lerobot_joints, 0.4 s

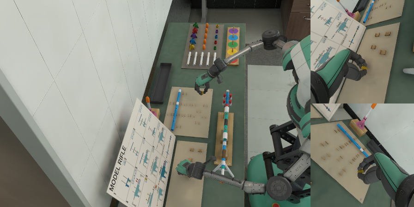R joints 51 71 -57 107 -127 52 -147, 533 -310 843, 0 -2 -100, 99 13 0, 4, tips 15 35 124, 24 54 125, 5 55 125, -10 43 56, -22 42 51. L joints 59 42 -57 70 84 -54 -37, 610 217 793, 0 0 -100, -64 77 0, 6, tips 15 -35 124, 25 -55 125, 6 -56 125, -10 -43 56, -22 -42 51. Torso joints 240. Base. Camera 540 981 2188, 15 -66 -74, -99 -9 -12
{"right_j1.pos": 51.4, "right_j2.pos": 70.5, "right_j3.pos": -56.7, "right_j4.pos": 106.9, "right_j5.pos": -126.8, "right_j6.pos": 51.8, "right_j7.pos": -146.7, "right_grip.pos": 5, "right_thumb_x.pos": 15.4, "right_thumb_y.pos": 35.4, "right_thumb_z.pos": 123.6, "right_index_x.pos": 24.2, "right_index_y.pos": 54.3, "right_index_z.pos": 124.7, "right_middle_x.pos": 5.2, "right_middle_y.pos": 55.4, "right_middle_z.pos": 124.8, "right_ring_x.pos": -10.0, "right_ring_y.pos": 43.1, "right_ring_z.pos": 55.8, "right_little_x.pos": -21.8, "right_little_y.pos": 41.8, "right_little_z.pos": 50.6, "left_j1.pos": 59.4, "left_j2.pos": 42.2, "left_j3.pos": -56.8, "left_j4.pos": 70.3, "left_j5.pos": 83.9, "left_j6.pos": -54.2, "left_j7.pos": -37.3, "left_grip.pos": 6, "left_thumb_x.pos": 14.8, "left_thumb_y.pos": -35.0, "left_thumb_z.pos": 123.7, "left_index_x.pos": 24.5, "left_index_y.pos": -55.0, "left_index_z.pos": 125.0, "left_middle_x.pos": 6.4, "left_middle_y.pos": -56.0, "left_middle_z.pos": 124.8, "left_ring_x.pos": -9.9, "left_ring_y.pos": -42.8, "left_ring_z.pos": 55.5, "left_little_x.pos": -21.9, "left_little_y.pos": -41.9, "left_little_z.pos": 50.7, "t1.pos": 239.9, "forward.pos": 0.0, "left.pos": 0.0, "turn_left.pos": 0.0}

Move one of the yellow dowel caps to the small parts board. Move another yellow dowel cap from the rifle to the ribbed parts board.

{"right_j1.pos": 47.7, "right_j2.pos": 68.4, "right_j3.pos": -58.3, "right_j4.pos": 99.2, "right_j5.pos": -130.2, "right_j6.pos": 44.8, "right_j7.pos": -146.0, "right_grip.pos": 0, "right_thumb_x.pos": 17.4, "right_thumb_y.pos": 52.8, "right_thumb_z.pos": 117.4, "right_index_x.pos": 21.3, "right_index_y.pos": 43.9, "right_index_z.pos": 120.1, "right_middle_x.pos": 5.2, "right_middle_y.pos": 45.8, "right_middle_z.pos": 119.9, "right_ring_x.pos": -10.1, "right_ring_y.pos": 43.3, "right_ring_z.pos": 55.7, "right_little_x.pos": -21.4, "right_little_y.pos": 41.8, "right_little_z.pos": 50.5, "left_j1.pos": 59.3, "left_j2.pos": 42.3, "left_j3.pos": -56.8, "left_j4.pos": 70.5, "left_j5.pos": 83.8, "left_j6.pos": -54.1, "left_j7.pos": -37.2, "left_grip.pos": 0, "left_thumb_x.pos": 16.7, "left_thumb_y.pos": -47.6, "left_thumb_z.pos": 119.8, "left_index_x.pos": 21.9, "left_index_y.pos": -46.9, "left_index_z.pos": 122.0, "left_middle_x.pos": 6.0, "left_middle_y.pos": -50.1, "left_middle_z.pos": 121.8, "left_ring_x.pos": -10.2, "left_ring_y.pos": -42.6, "left_ring_z.pos": 55.7, "left_little_x.pos": -21.2, "left_little_y.pos": -41.0, "left_little_z.pos": 51.5, "t1.pos": 239.8, "forward.pos": -0.1, "left.pos": 0.2, "turn_left.pos": 0.0}
